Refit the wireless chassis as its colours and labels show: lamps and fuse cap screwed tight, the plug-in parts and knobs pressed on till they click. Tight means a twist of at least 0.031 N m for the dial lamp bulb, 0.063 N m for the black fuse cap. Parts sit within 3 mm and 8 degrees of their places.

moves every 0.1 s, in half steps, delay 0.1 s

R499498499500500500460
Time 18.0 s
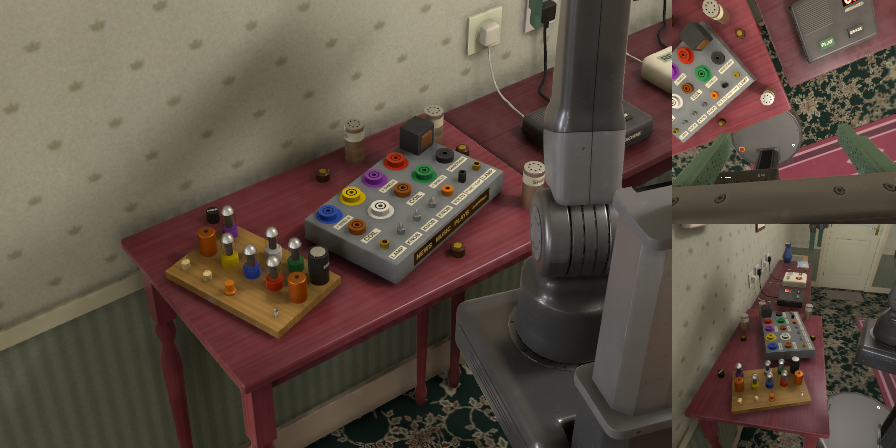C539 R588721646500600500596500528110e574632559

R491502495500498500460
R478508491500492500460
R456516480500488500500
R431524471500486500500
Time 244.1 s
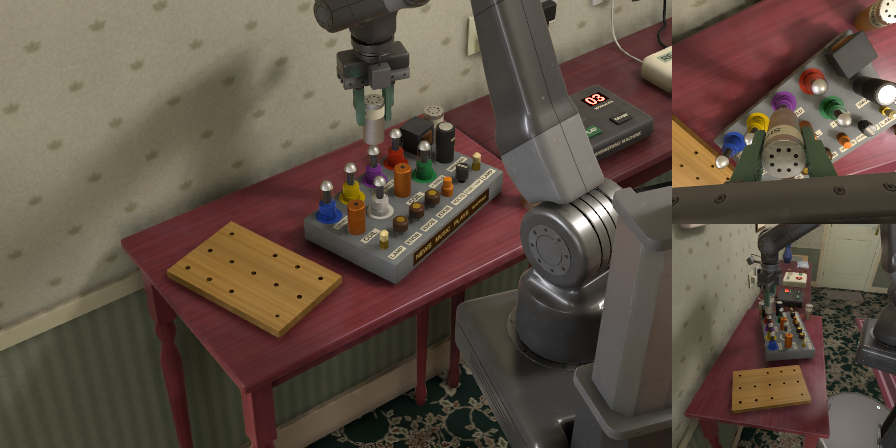C539 R509767641501600500596500528035e538646580

R500576500
R501558499
R501534499
R501514499
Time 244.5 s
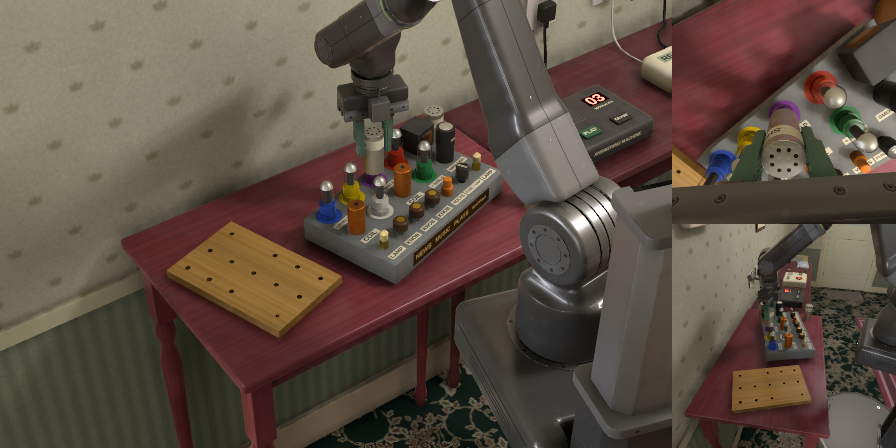C539 R509780642500600500596500528035e533652586

hold
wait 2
R501500499
R503502500
R503504500
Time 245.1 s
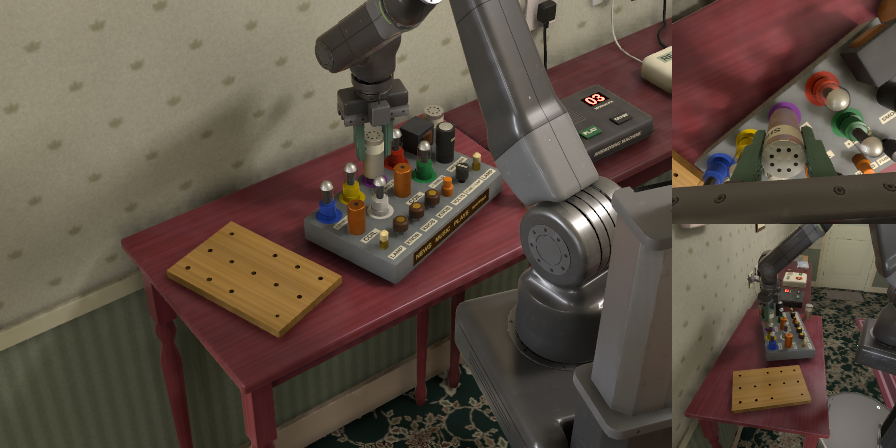C539 R509781642500600500596500528035e533652586

R501508499
R501510499
R501510499
R501510499
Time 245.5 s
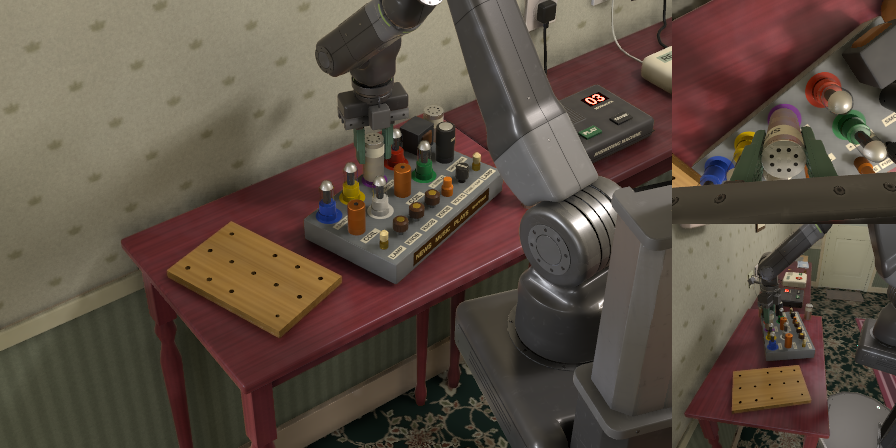C539 R509783642500600500596500528035e532653588

R501510499
R501512499
R501512499
R501514499
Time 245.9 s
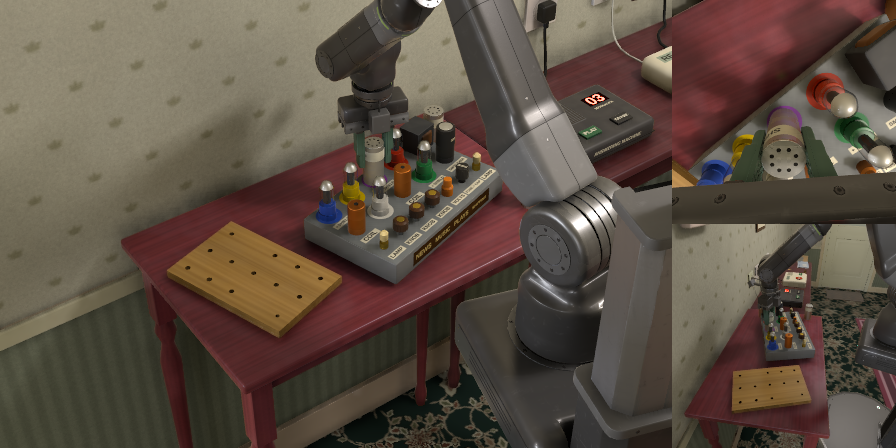C539 R509785642500600500596500528035e531654588

R501520499
R501524499
R501530499
R501534499
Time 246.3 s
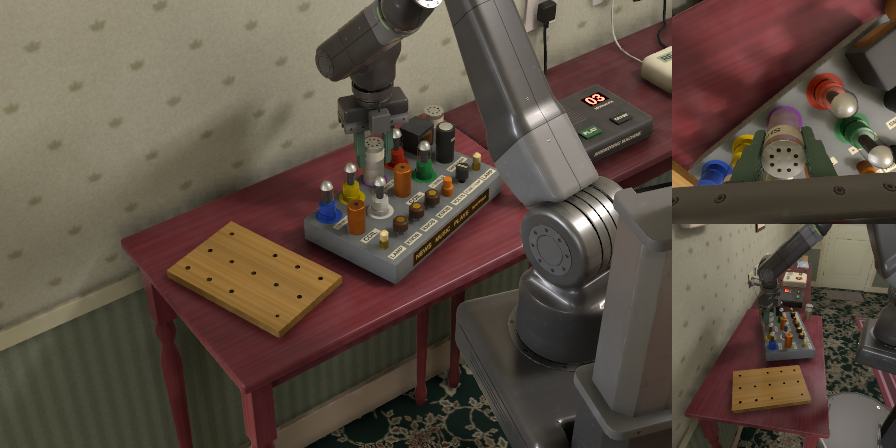C539 R509785642500600500596500528035e531654589

R500500500
hold
hold
hold
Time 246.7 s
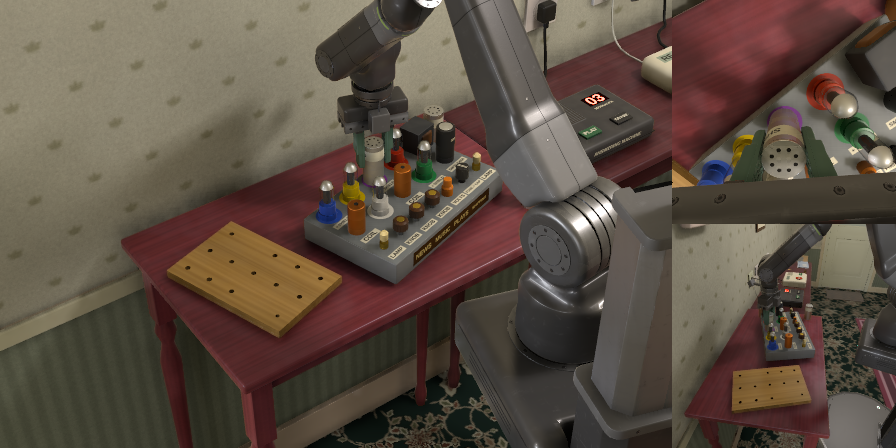C539 R509785642501600500596500528035e531654588

hold
hold
R503502497
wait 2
R503500497500500500511
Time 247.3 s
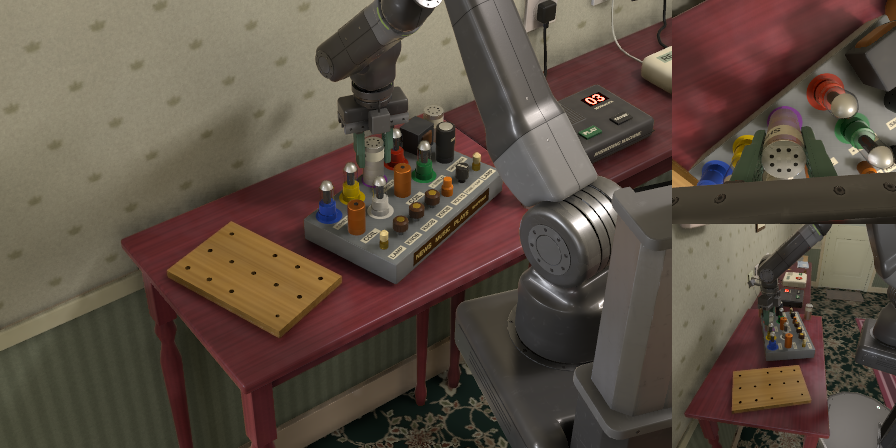C539 R509785642500600500596500528035e531654588

R503498497
hold
R501496499
hold
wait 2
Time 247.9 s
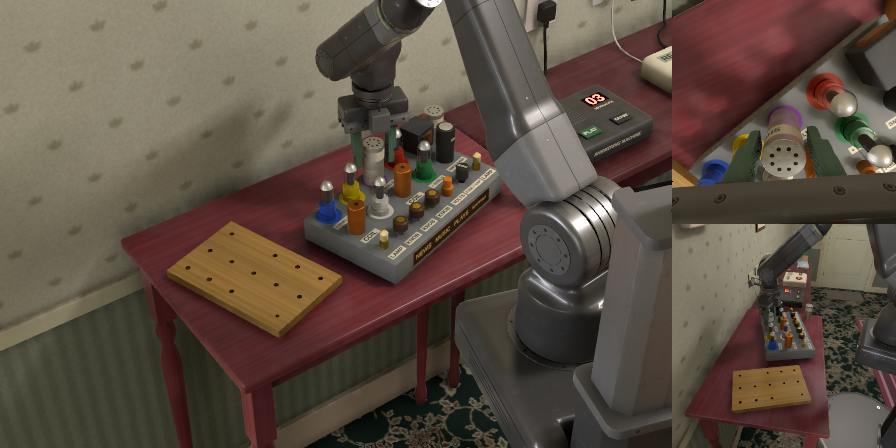C539 R509785642500600500596500528046e531654588

hold
R501484499
R501468499500500503500
R504448498
R507438504500500500503
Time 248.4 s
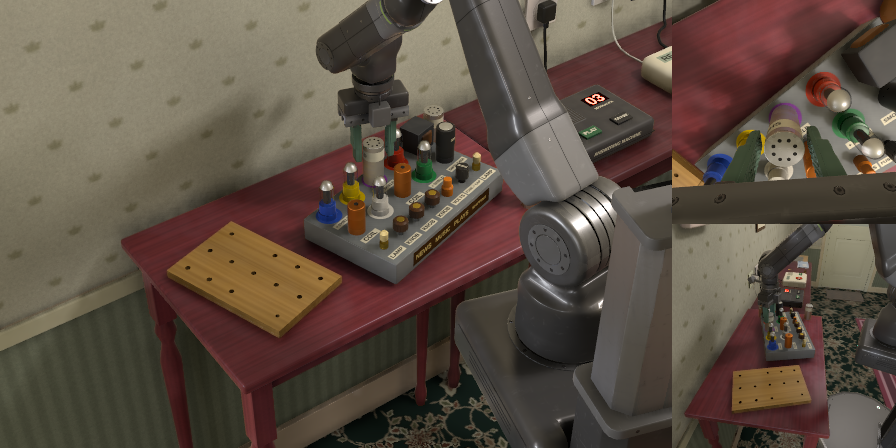C539 R509778642499600500596501528046e534650585

R519448523
R534466546
R549486565
R560498579
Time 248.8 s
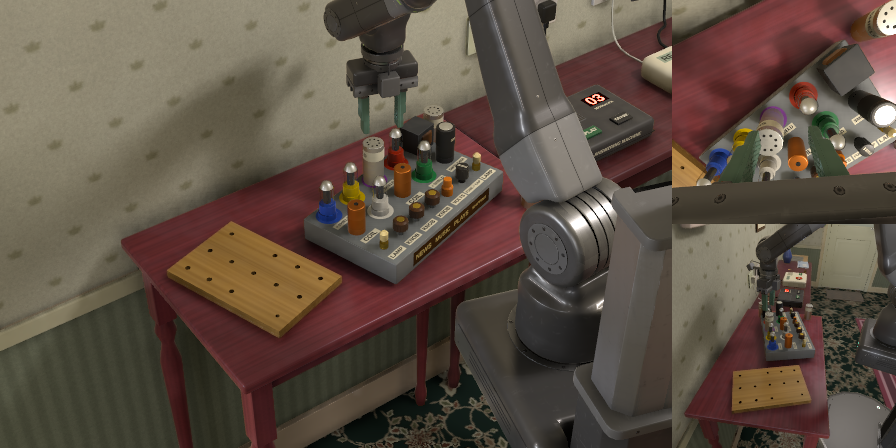C539 R516770651499600500596501528049e540649587

R563508584
R563514584
R562520583
R560526579
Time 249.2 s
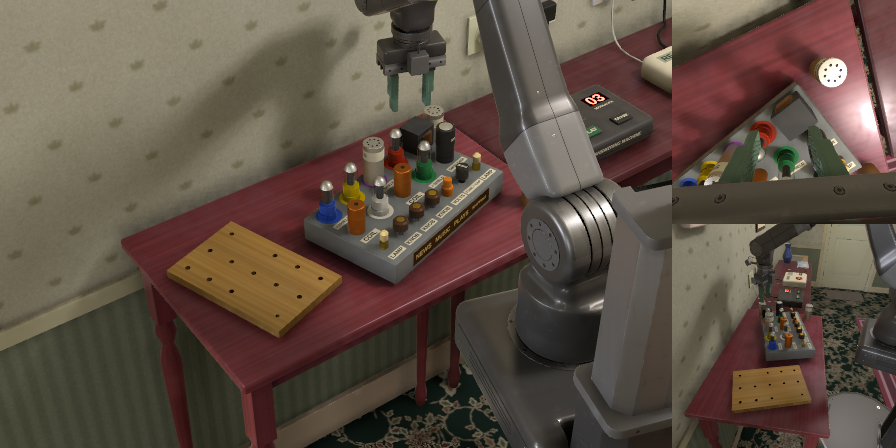C539 R529773670499600499596501528049e545656600

R552538568
R541546555
R525540532
R512528511
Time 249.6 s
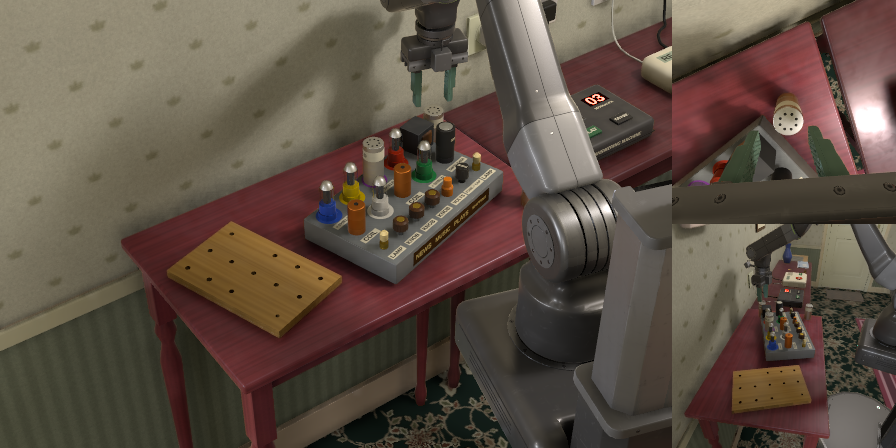C539 R538783683499600499596501528049e547666611

R501514501
hold
hold
hold
hold
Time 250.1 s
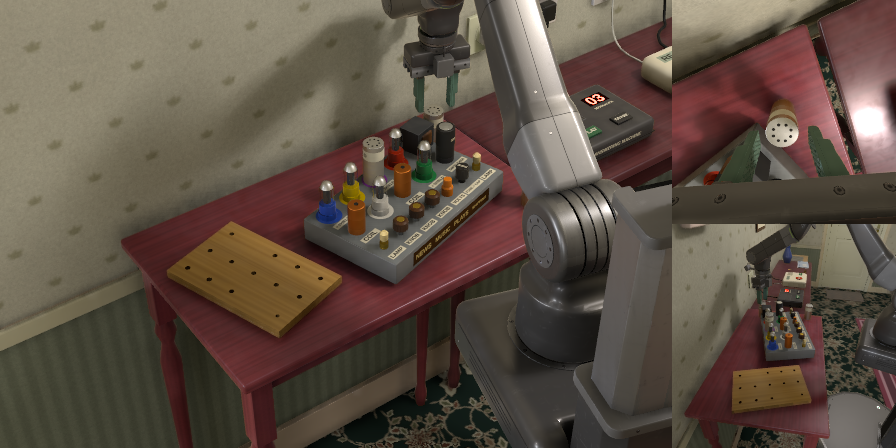C539 R539785683500600500596501528049e547667612

hold
R500498497
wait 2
R497512497
R497528497
R500544497
R501550499
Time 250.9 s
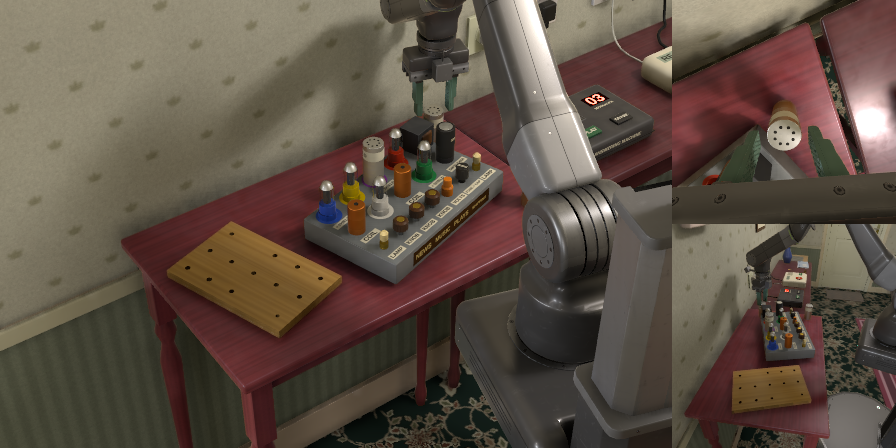C539 R538789683500600500596501528049e546670614

R501540499
R500524497
R500508497
hold
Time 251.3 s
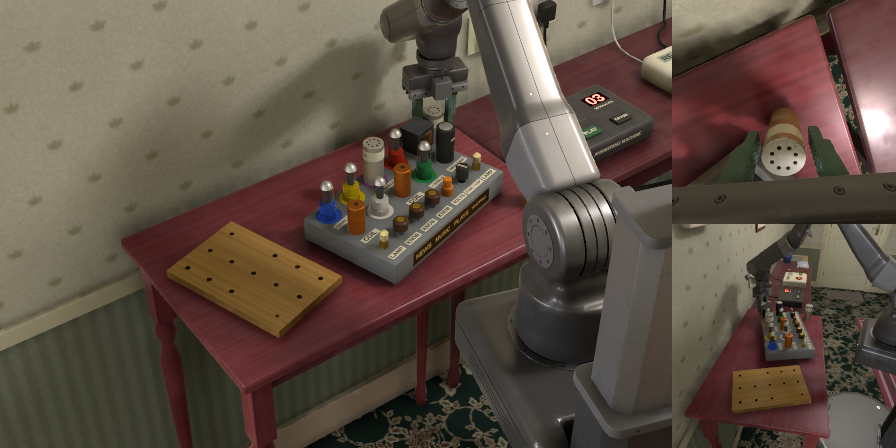C539 R538797683500600500596501528049e545673616

R501500499500500500477
hold
hold
hold
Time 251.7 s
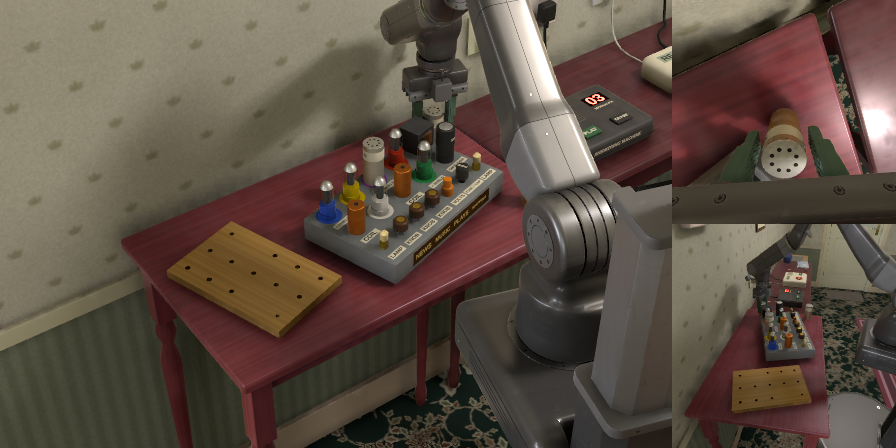C539 R538797683500600499596501528035e545673617

hold
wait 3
R500484500
R500466497
R500442494
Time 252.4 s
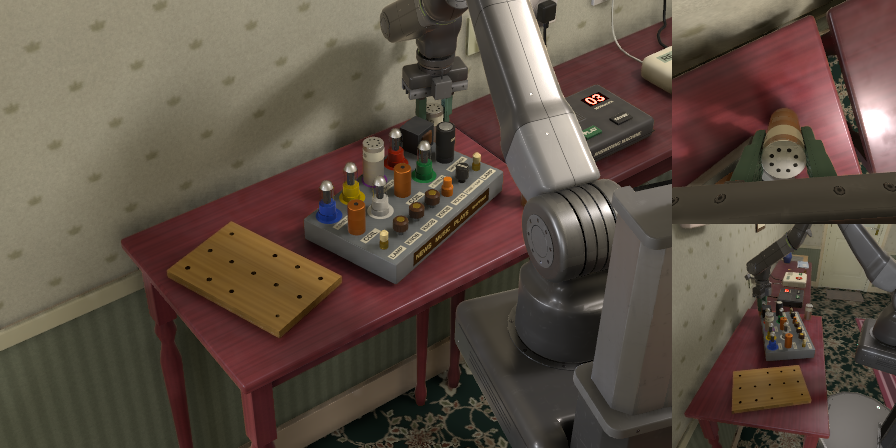C539 R538794683500600500596501528035e546671615

R500420492
R498408482
R496406469
R491412451
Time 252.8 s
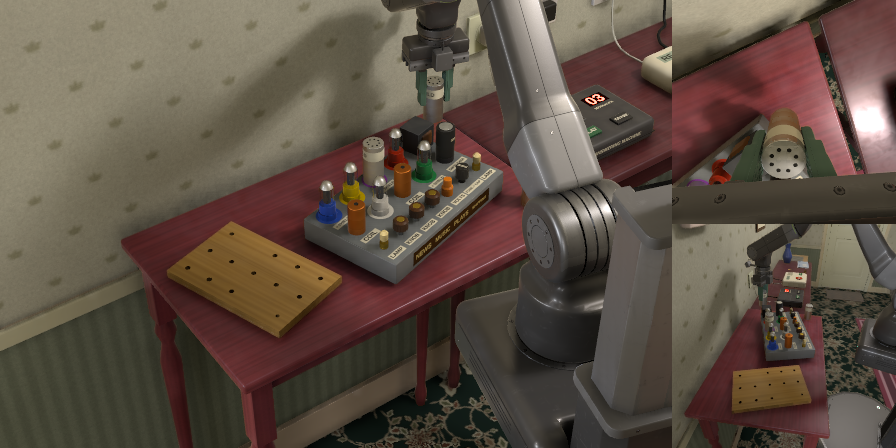C539 R537775679500600500596501528035e548660605

R490424435
R488442420
R485456411
R483470404
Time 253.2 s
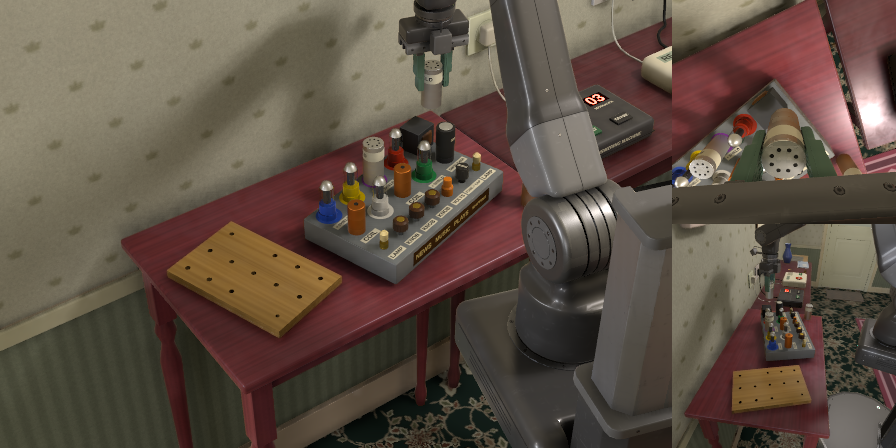C539 R535761663500600500596500528035e550647589

R483482404
R486498418
R490514438
R493542466
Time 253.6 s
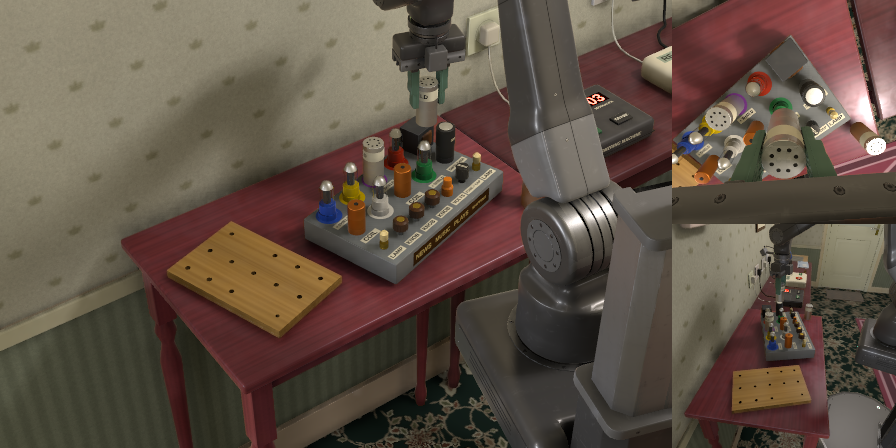C539 R532761645500600500596500528035e551641578

R497566489
R501578499
R503576500
R501556499
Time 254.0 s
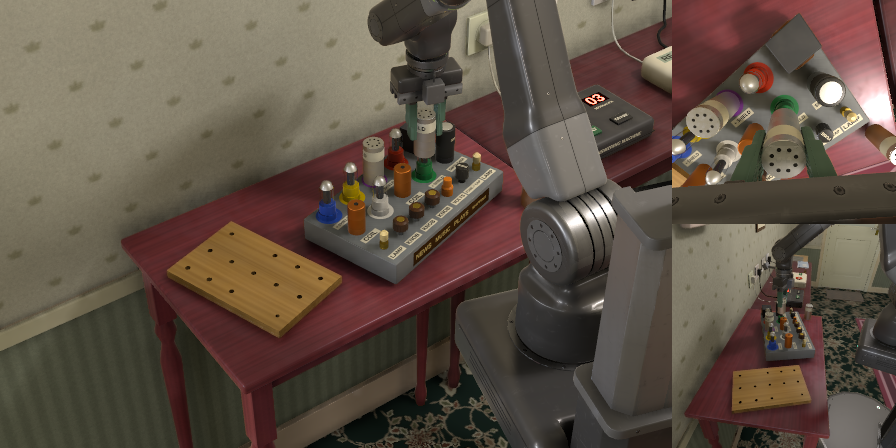C539 R531777644500600499596500528035e545647586

R501532499
R501512499
R501502499
hold
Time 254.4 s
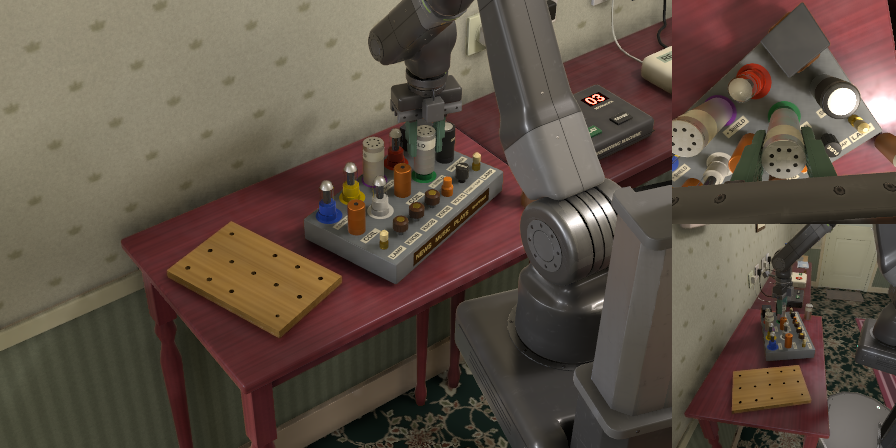C539 R531781644500600500596500528035e544649589

hold
R501500499
R501502499
R500506500
R500508500
R501510499
R500510497
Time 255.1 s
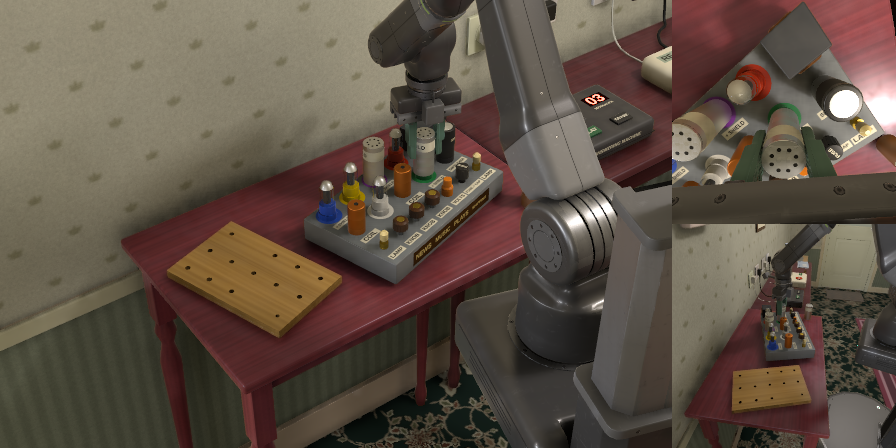C539 R531783644500600499596500528035e543650590

R500510497
R500510497
R501512499
R501512499
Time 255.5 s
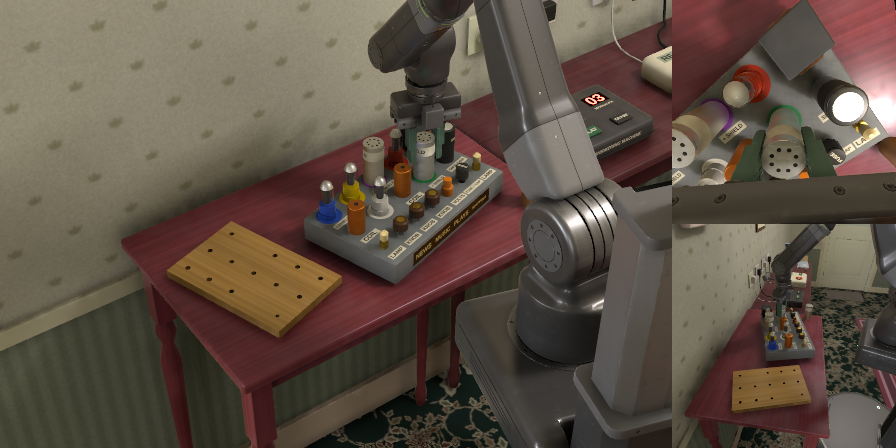C539 R531785644500600500596500528035e542651591

R500514497
R500520497
R500524497
R500530497
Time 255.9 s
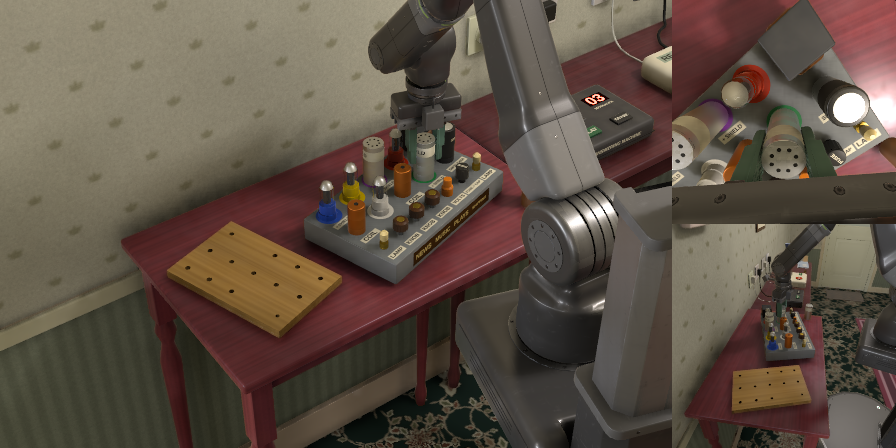C539 R531785644500600500596500528035e542651592

R500534497
R499502501
R500502500
hold
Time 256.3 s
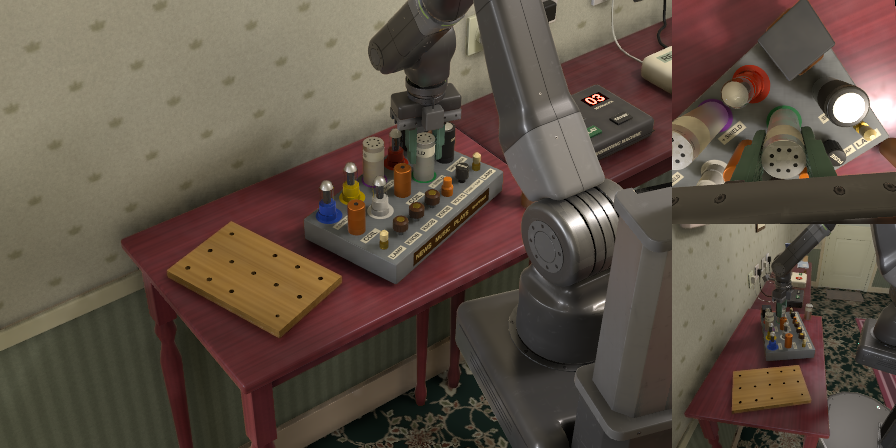C539 R531785644500600500596500528035e542651591

hold
hold
hold
R501502496
hold
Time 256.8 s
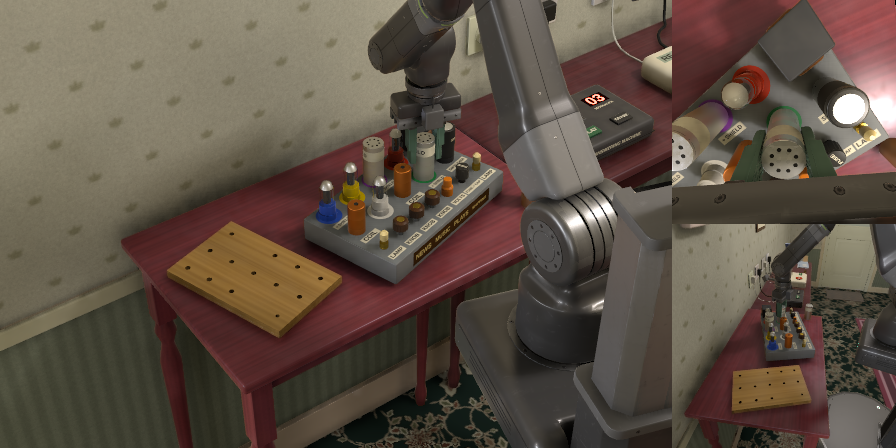C539 R531785644500600500596500528035e542651591

hold
hold
R500500497500500500511
R500498497
hold
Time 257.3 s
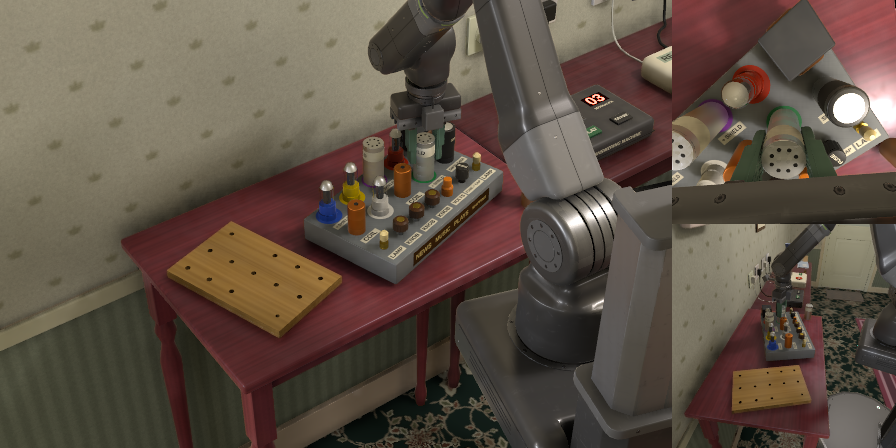C539 R531785644500600500596500528035e542651591

hold
hold
hold
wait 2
R501498499
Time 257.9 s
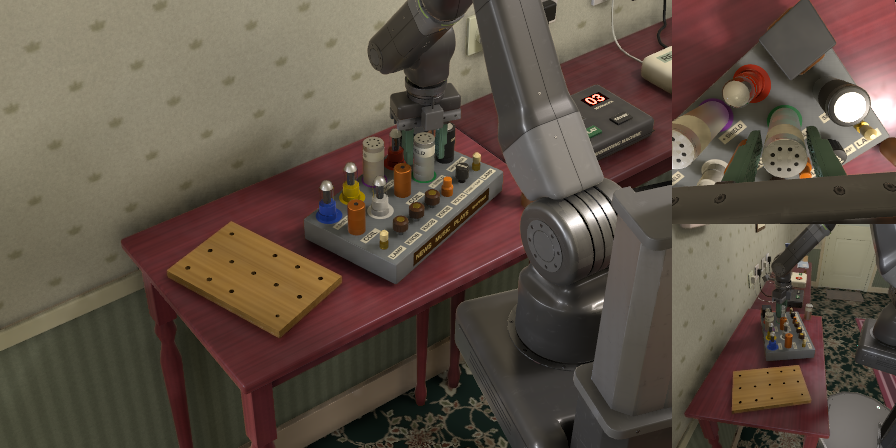C539 R531785644500600500596500528046e542651591

hold
R503498500
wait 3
R501486499
R501470499
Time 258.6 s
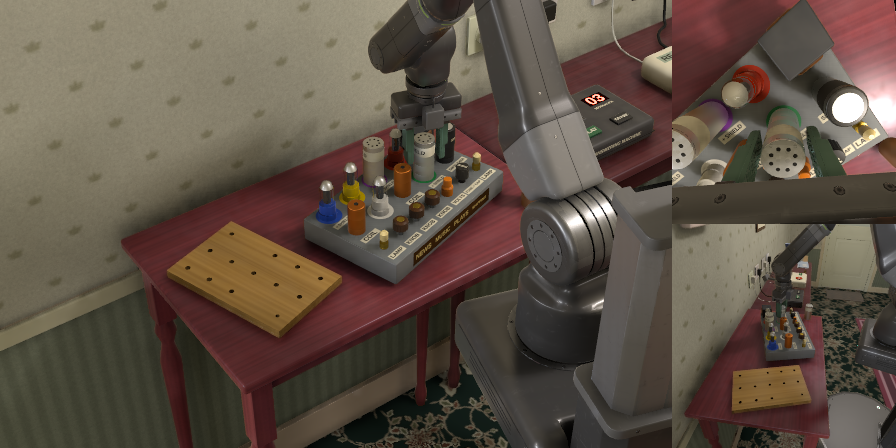C539 R531784644500600500596500528046e543650590

R503448497
R506436497500500500503
R525446494
R549464491
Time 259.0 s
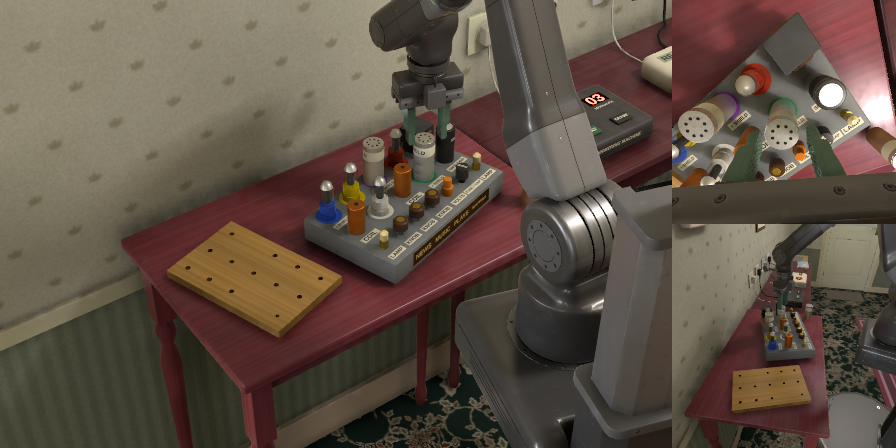C539 R534772643500600500596500528046e548644583

R576484486
R593498483
R601508483
R601514483
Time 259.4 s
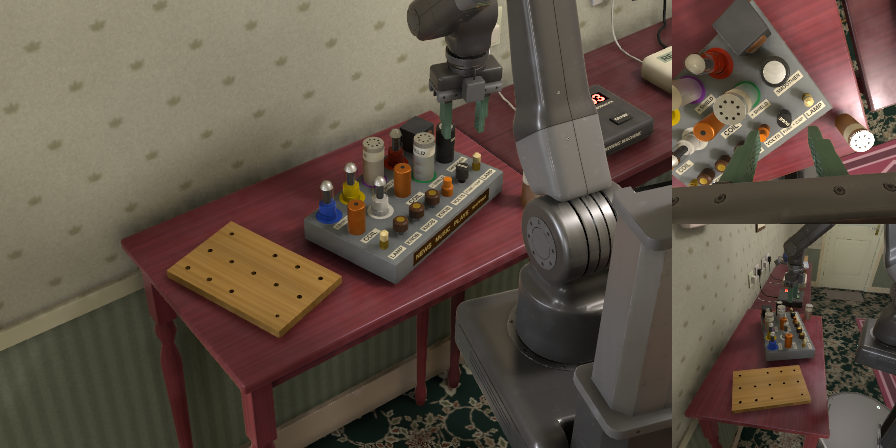C539 R553771641499600500596501528049e557641581

R600520481
R596526483
R582538486
R563546488
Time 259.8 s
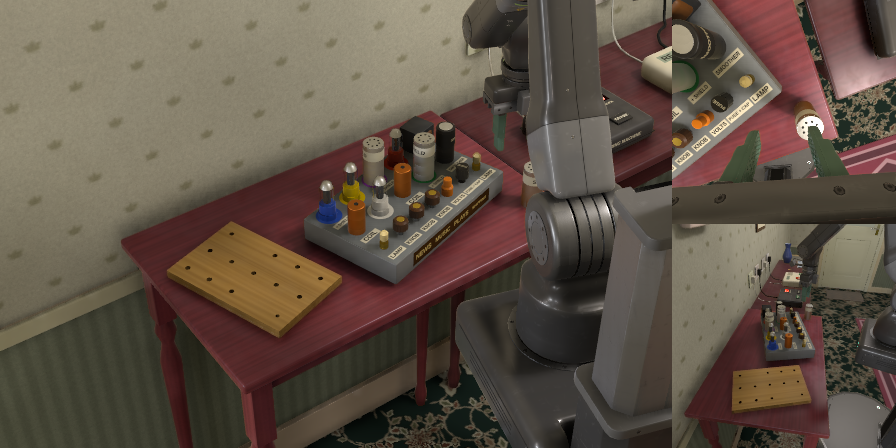C539 R573777638499600500596501528049e566642586

R538542492
R515528495
R503514497
hold
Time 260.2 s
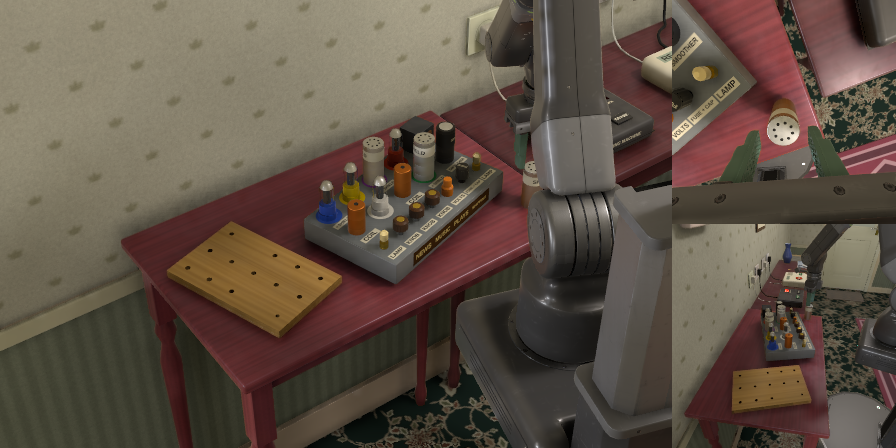C539 R578784637500600500596500528049e568646591

hold
hold
R500498497500502500500
R499502499
R499512499
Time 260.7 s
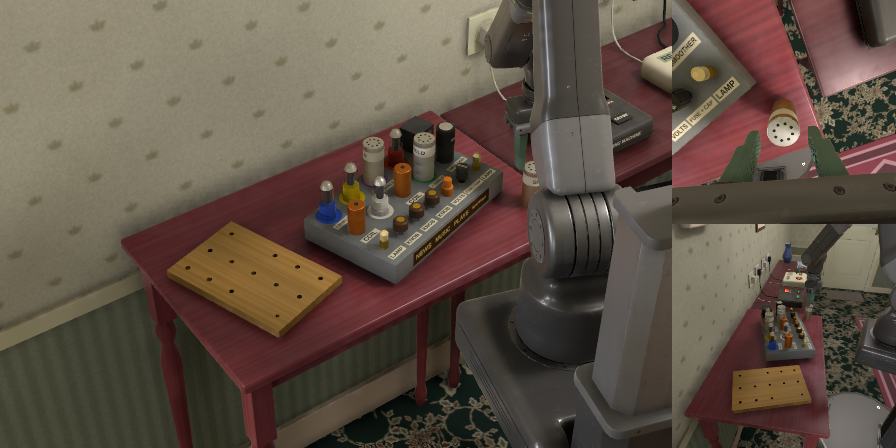C539 R578784637500600500596500527049e568646592

R499526499
R500542500
R500550500
R501540499
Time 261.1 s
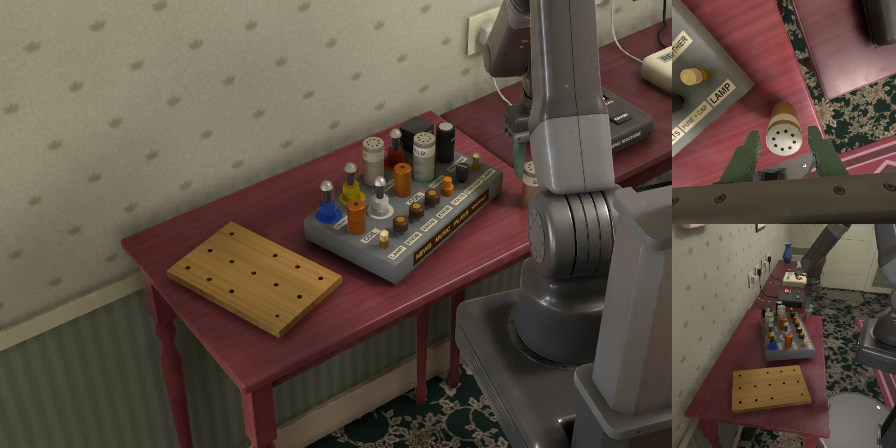C539 R578792637500600500596500527049e567651599

R500524497
R500510497
hold
hold
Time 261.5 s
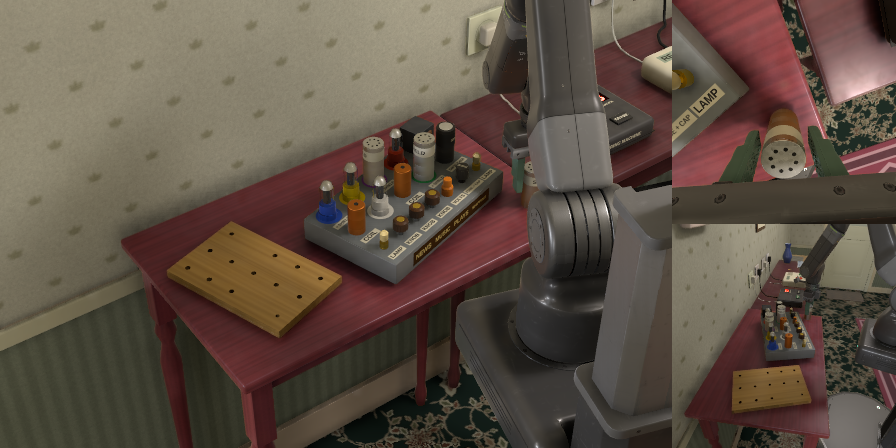C539 R578797637500600500596500527049e566653602

R499500499501500499477
hold
R500498497
hold
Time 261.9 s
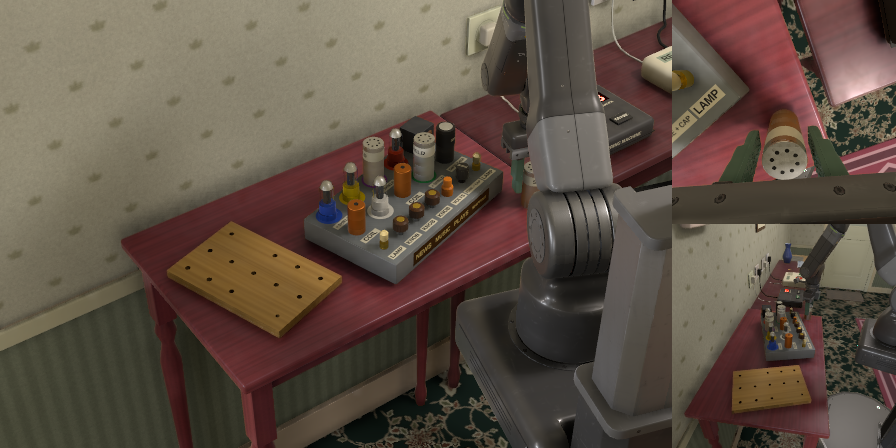C539 R578797637500600500596500527048e566653602

hold
hold
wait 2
R499484499
R494466497
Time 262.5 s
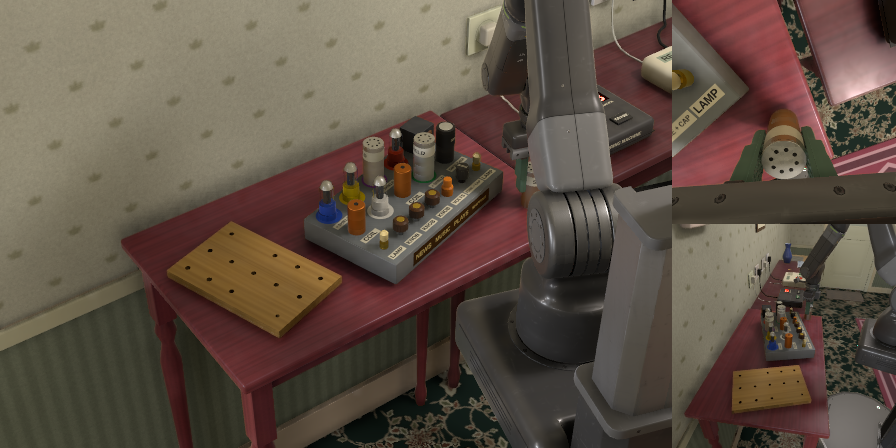C539 R578796637500600500596500527035e566652601

R480442495
R463426490
R440424485
R423434482
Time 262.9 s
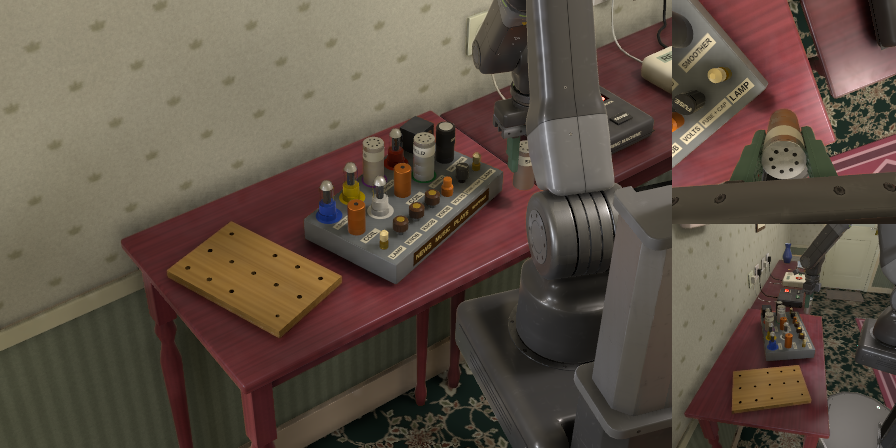C539 R570781635501600501596499527035e563643587

R412446480
R407454479
R403462477
R400470478
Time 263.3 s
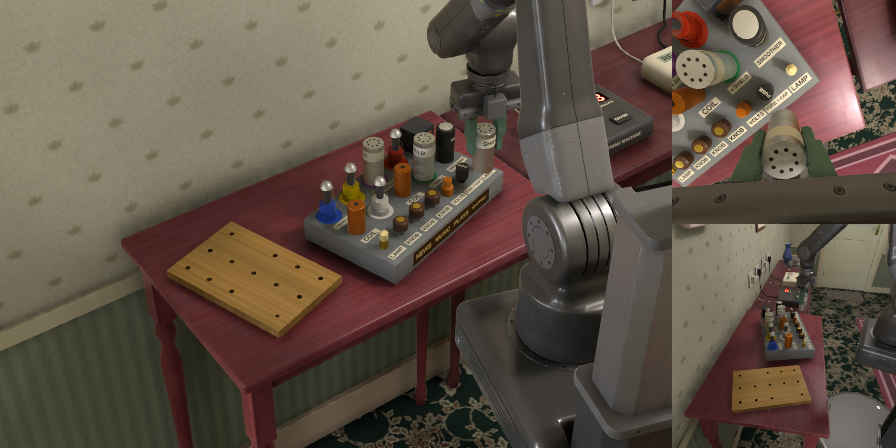C539 R550771630501600500596499527035e556638574

R399474479
R400474478
R400474478
R399476479
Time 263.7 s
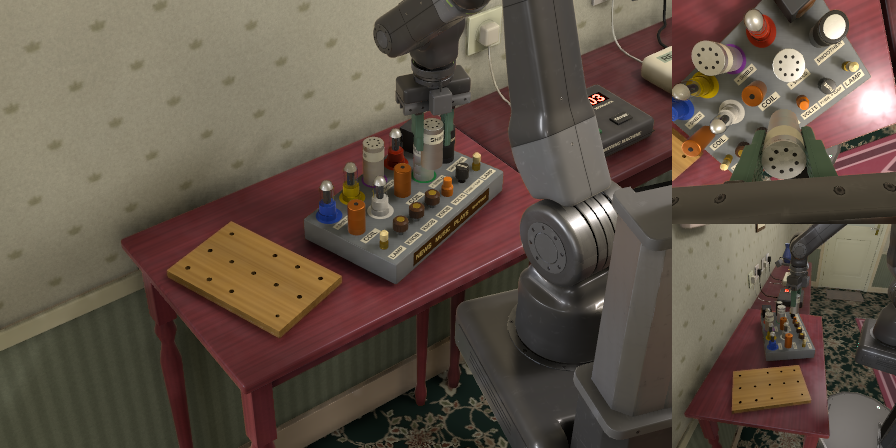C539 R527765626501600501596499527035e550637567

R399478479
R399478479
R399480479
R402486479
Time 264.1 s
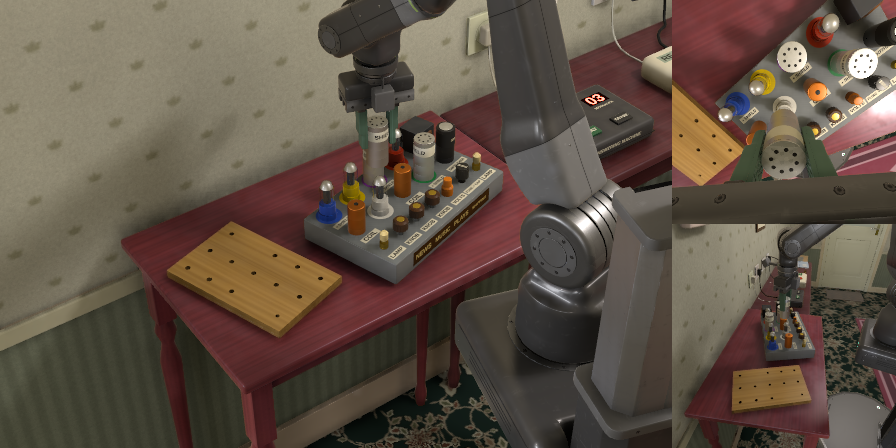C539 R504760621501600501596499527035e542639564

R415496480
R430510484
R460536490
R487560496
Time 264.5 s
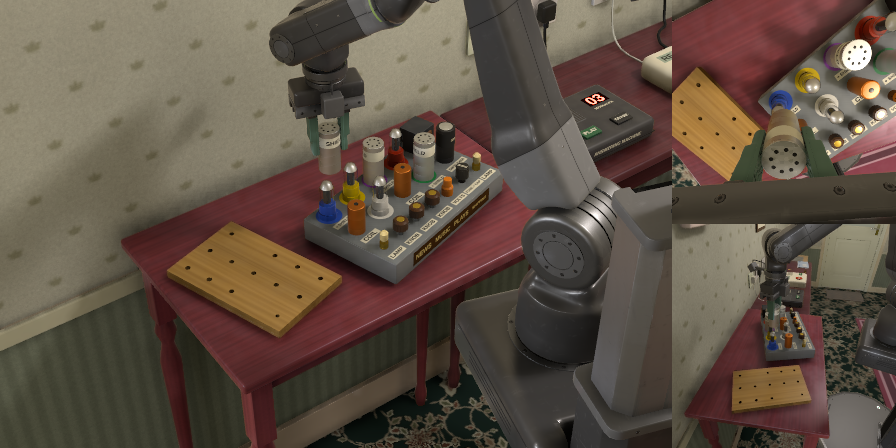C539 R489763617501600500596499527035e533642565

R500574500
R503578500
R503560500
R503536500
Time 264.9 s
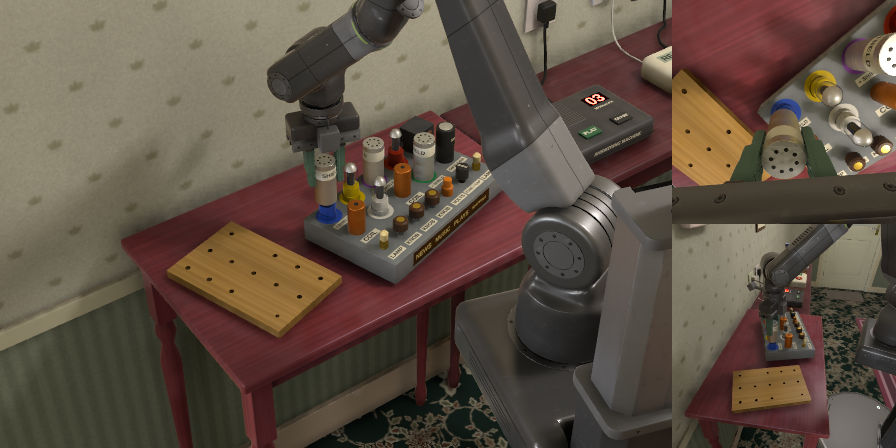C539 R489779618501600500596499527035e525649571

R503516497
hold
hold
R503496500499500501500
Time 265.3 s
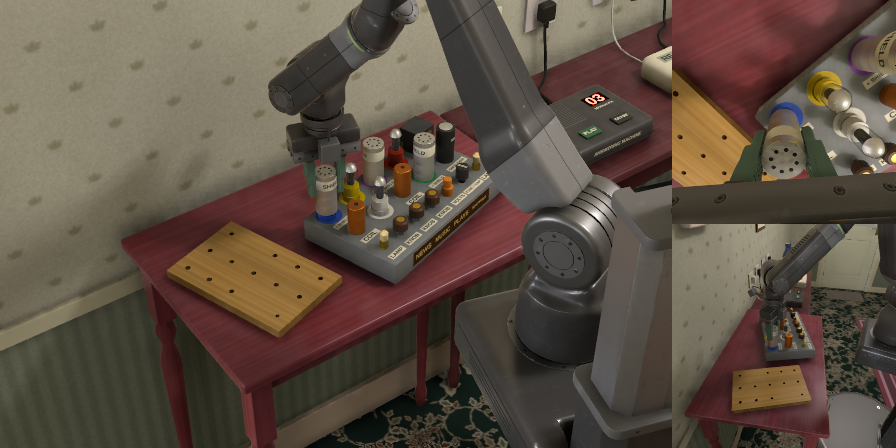C539 R489781617501600500596499527035e523650572

hold
hold
hold
R504500498
R506504500
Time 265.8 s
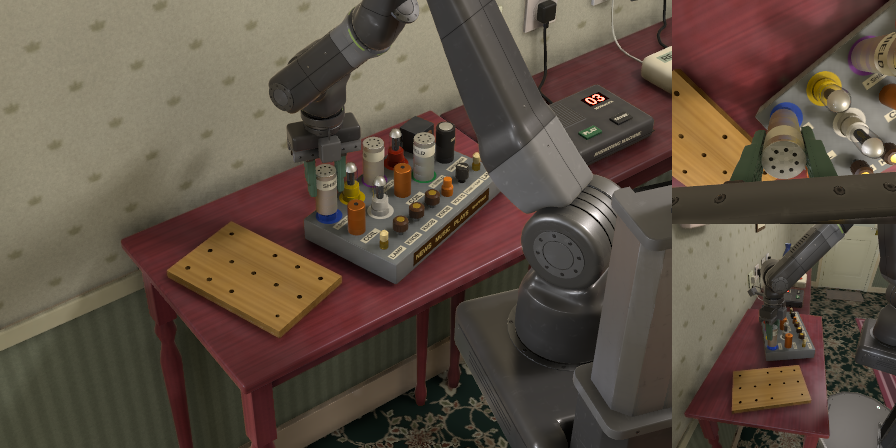C539 R489781617500600500596500527035e524650572

R503508500
R501508499
R501508499
R503510500
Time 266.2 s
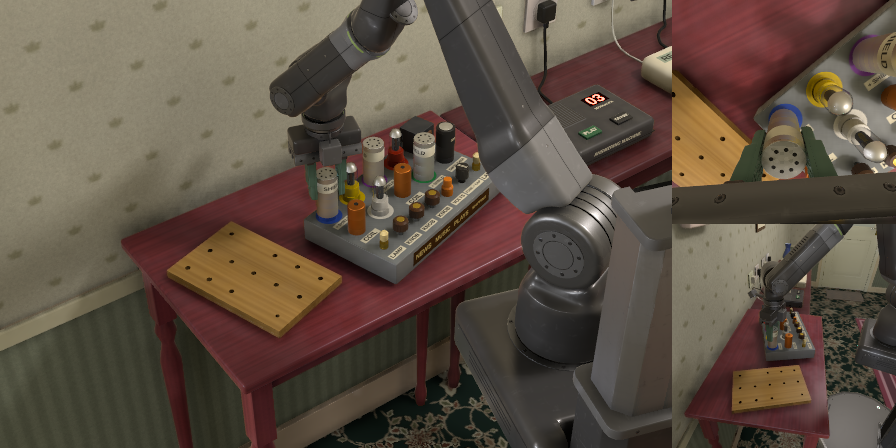C539 R489783617500600500596500527035e523651573

R503512500
R503512500
R503514500
R503514500
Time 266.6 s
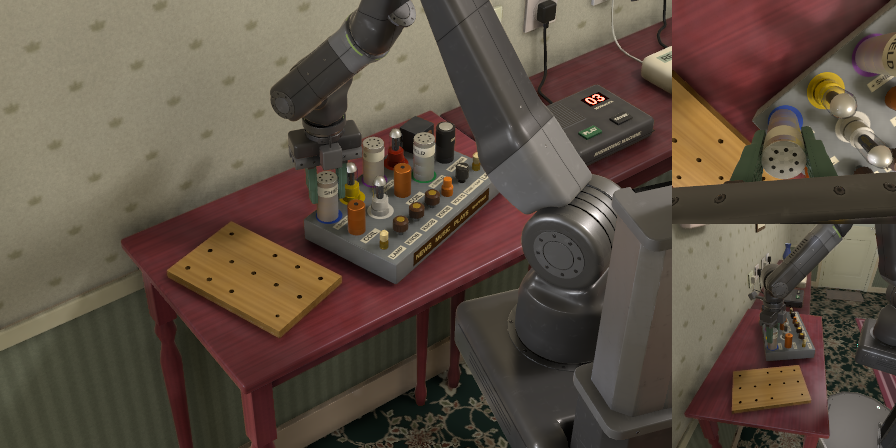C539 R489785617500600500596500527035e522652574

R503516500
R503522500
R503526500
R503532500
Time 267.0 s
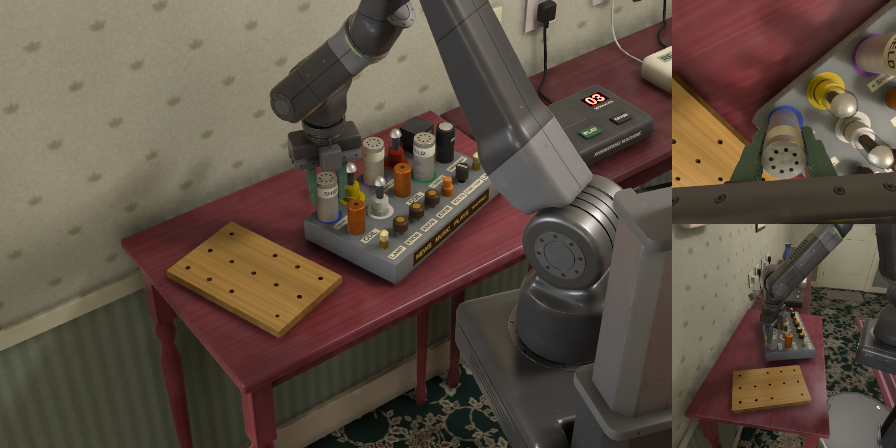C539 R489785617500600500596500527035e521652574

R503536500
R501500501500500500500
hold
hold
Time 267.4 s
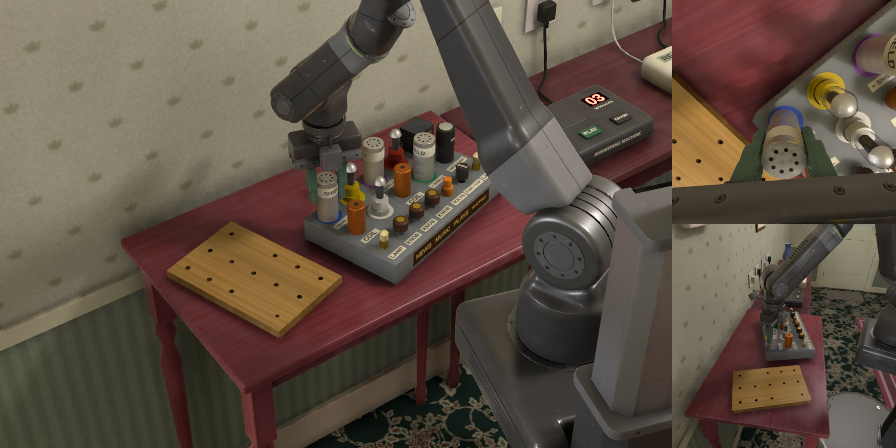C539 R489785618500600500596500527035e522652573

hold
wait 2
R503502500
hold
hold
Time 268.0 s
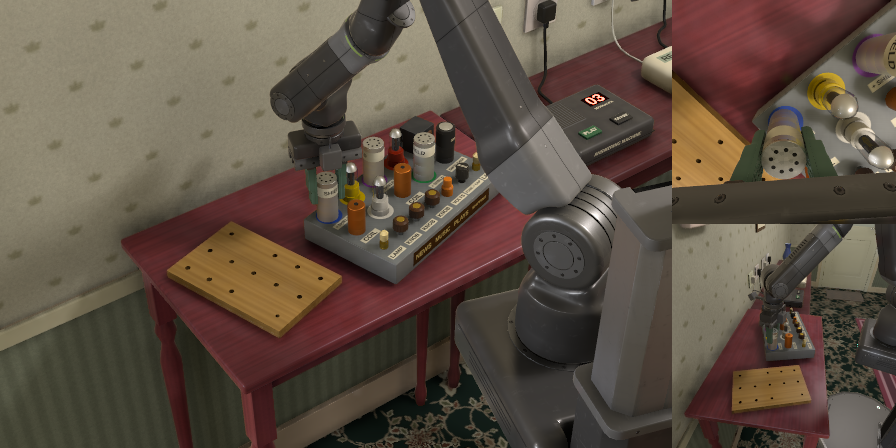C539 R489785617500600500596500527035e521652574

R503500500500500500511
R503498500
hold
hold
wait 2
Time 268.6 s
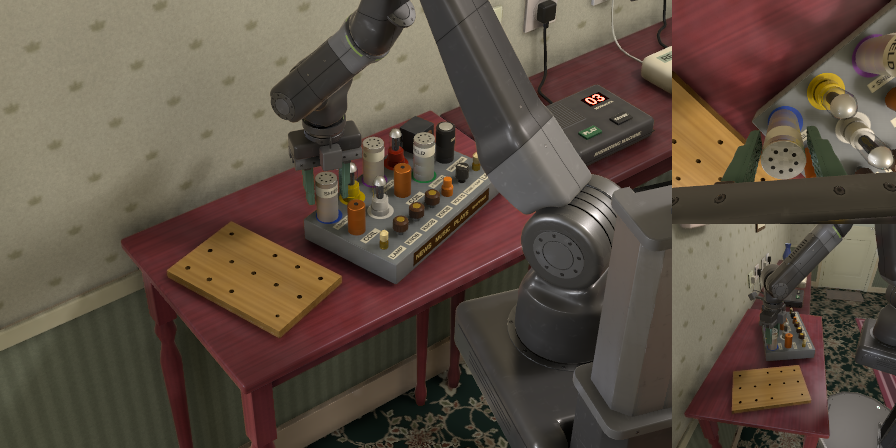C539 R489785618500600500596500527046e522651574

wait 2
R503484497
R503468497
R501444499
R501422499
